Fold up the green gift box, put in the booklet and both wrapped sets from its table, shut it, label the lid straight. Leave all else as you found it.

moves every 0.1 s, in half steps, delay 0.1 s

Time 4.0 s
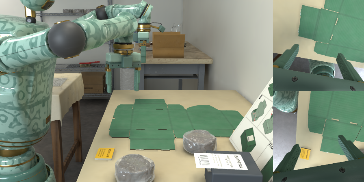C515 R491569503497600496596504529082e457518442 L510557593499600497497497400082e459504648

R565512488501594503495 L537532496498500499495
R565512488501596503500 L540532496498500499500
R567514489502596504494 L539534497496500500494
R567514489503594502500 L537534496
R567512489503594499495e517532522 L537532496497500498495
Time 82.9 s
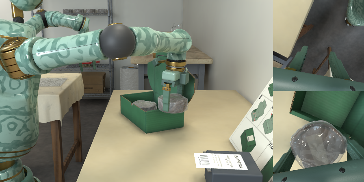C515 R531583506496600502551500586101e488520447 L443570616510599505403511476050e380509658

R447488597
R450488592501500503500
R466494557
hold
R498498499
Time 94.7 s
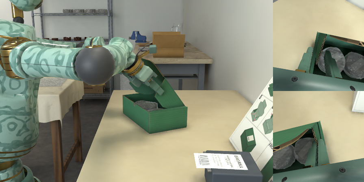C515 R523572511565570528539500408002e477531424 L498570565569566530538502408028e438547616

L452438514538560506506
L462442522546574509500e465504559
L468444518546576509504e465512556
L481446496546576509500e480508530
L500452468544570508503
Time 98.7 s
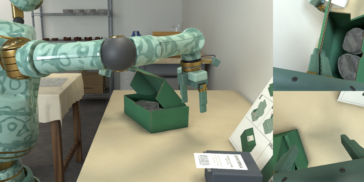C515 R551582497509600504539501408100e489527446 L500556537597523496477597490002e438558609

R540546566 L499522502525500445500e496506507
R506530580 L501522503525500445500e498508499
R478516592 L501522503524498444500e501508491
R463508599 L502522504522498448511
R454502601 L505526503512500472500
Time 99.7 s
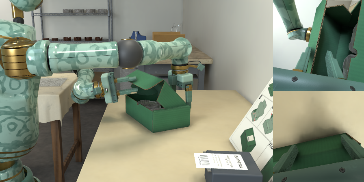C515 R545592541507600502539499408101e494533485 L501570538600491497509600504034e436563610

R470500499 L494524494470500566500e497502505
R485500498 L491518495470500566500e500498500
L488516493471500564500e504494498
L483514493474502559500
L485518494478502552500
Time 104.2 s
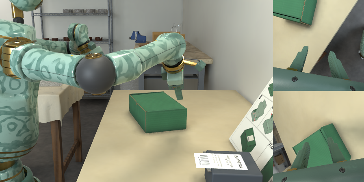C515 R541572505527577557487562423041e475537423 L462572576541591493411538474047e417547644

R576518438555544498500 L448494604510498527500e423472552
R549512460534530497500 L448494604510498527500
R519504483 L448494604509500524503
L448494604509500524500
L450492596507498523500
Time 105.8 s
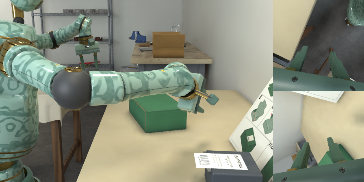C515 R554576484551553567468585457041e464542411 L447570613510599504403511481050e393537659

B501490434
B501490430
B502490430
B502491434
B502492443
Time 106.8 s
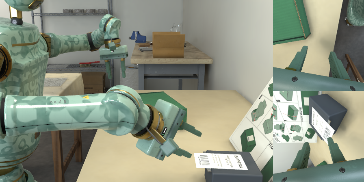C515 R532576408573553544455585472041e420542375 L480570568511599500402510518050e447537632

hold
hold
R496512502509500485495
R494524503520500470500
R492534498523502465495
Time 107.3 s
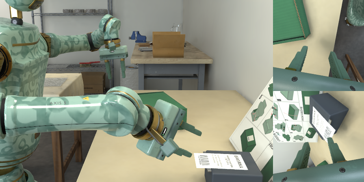C515 R532577409574549545458587474036e420543375 L480570568511599500402511518050e447537632

R494534494521502464500
R494532494520504466500e479572511
R493530491520504466497e482584519
R500526496519504467500e490590529
R511524502516504472496
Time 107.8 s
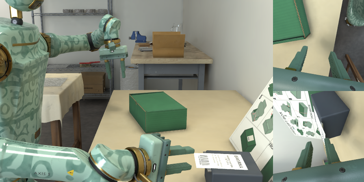C515 R530585410584515551487599492028e414559377 L480570569511599500402511518050e447537632

R524516514512502484500
R533508522504500493489
R527502518
R511500509500500500487
hold
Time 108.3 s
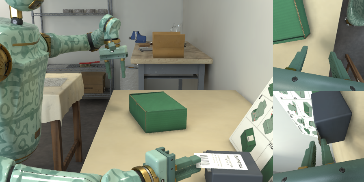C515 R536589413586500551500600500013e419572384 L480570569511599500402511518050e447537632

hold
hold
R501474503504500514500 L512498491502496501496
R501448503504498528500 L526494483503492502492
R489424496503498527500 L532494482503490502500
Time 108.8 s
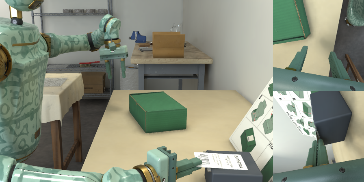C515 R536587413586503551496600501000e419569383 L481570568510599500402510517047e448536631

R471412490502498520500 L530494481502490501496
R467422513502496513500 L528494480502492501500
R471442541500494507500 L531494479503492502496
R476470579500492504500 L533496480503492502500
R479488606499490502500 L533494480503490502496
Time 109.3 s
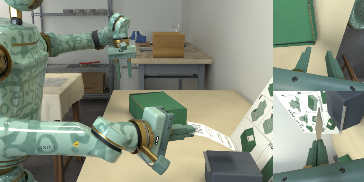C515 R531569416584516552480598503000e415548375 L490569562508600504401507509034e456533624

R481496619498488499500 L530494481502490501500
R481498619500488500500 L530494481502490501497
R481500619500488500500 L531494479504492500500
R480500621500488500500 L531494479504492500496
R479500618500488500500 L530494481502490501500
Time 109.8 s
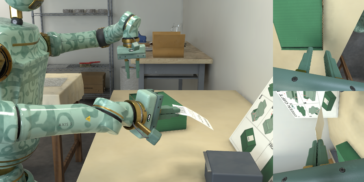C515 R526567445578516560479598501000e423546376 L498568557505600508400505501027e463530615

R479500618499490502500 L532494482502490501496
R479500618499490502500 L530494481503492502500
R481500619498488499500 L531494479503492502496e520496463
R479502618498488499500 L531494479502490501500e520500463
R479500618500490500500 L531494479502490501496
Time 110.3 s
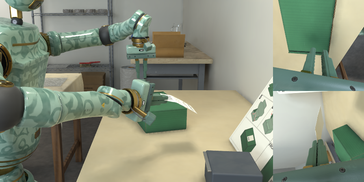C515 R522568477572516567479598499000e440543384 L507566552502599511400503493015e468527605

R479498618500490500500 L530494481504492500500
R479498618500490500500 L530494481504492500500
R480500616500490500500 L530494481502492501500
R480502616499490502500 L531494479502490501496
R479504611500490500500e553504583 L531494479503490502500
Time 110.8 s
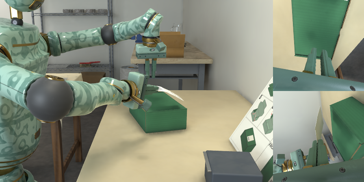C515 R517568508565516574480598497000e458544401 L515565546499599514401501484011e472525595

R481512598500490500500 L529494478504492500495
R487536565 L529494478503492499500
R494554529 L527494481502492501500
R499540506 L517496487502494501500
hold
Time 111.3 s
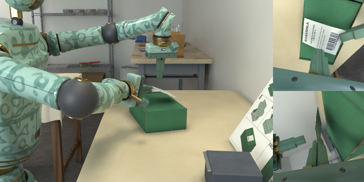C515 R514575529561516578480598495000e467550418 L524564541495599517403500476000e475523581

R497500501
L499498502
R498502499 L501504498495500497500
R491510495500502500500 L507526492472502493500
R485518494500504500500 L512548491447502487500
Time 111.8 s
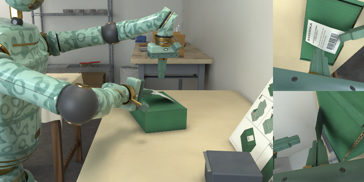C515 R514577529561516578480598495000e467552418 L525564540496599516403500475000e475524581

R487520495500504500500 L518556492433500484500
R490516497 L519554491430500482500
R495512497 L521552489430500482500e456628562
R498510499 L519548491434500482500
L511544497457500486500
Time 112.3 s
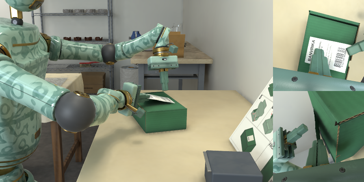C515 R511581528562516577480598496000e465557417 L529578537509592461403499476000e470551599

L503538499
L500528500
L498520499
L500512500
R498500499500500500514
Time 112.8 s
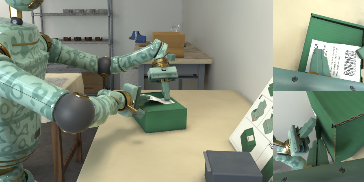C515 R511582528562516576480598496000e465557417 L531586536515582444403501476000e464563603

L500512500
R497498498
R492494490
R483492478
R471490462
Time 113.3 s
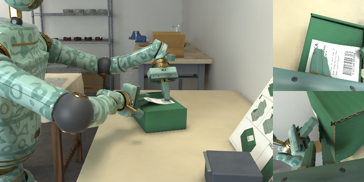C515 R510582527562516576480598496014e465557416 L531586536515582444403501476000e464563603

R465484449500500500512e474484445 L498510499
R476466430e466466431 L494496499
R492450419500500500513e459448424 L486484496501500503536
R503440413e452442425 L466480491
R504436411501500498512e443440427 L447488487500500500500
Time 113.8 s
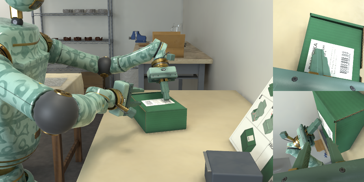C515 R505575512563517576479598496038e457551401 L530585536514582444403500476000e464563603

R504438411 L455514490
R502442418 L475528495
R501464447 L489524498
R501484482 L494508499
L490496497
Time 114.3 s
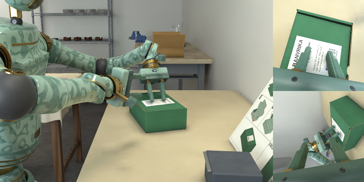C515 R505561491563516576480598496050e442538385 L521586534515582444403501475037e460566607

L481484496
L472482493
L467494492
L477514496
L490524497
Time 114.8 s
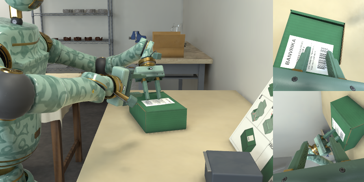C515 R505560491563516576480598496050e442538385 L516584533514582445403500476036e459565610

L497518498
R498500499
hold
hold
L495472504502500504500
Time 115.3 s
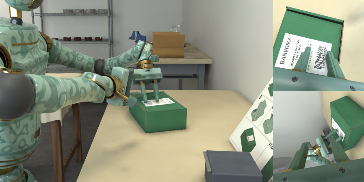C515 R505561491563516576480598496050e442538385 L515586533515582444403501476036e458567610

L489438514507500504506
L478428541514500504500
L463444566522500506508
L457458584525500508500
L456462590527500509506
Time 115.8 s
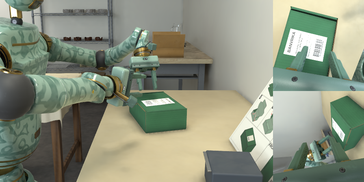C515 R505561491563516576480598496050e442538385 L511574540513587452403501475048e459555616

L453462591530500508500
L453460591530502508505
L453462591530502508500
L457464584527500509500
L473476554518500506500
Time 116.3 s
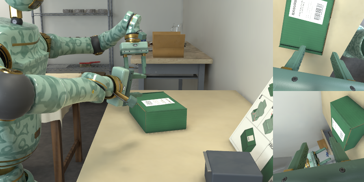C515 R505561491563516576480598496050e442538385 L499564564507597476403501476059e452539628

hold
L498500503
hold
L499498502
hold
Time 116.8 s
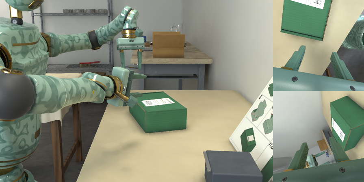C515 R505561491563516576480598496050e442538385 L496561571504598483403500476059e449535630

hold
hold
hold
hold
hold
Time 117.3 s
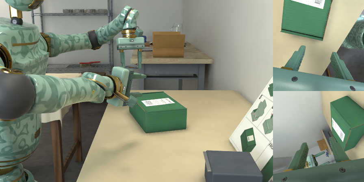C515 R505561491563516576480598496050e442538385 L496561571504598483403500476059e449534630

hold
hold
hold
hold
hold
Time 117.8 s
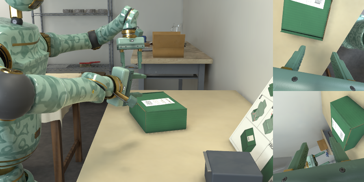C515 R505561491563516576480598496050e442538385 L496561571504598483403500476059e449534630

done
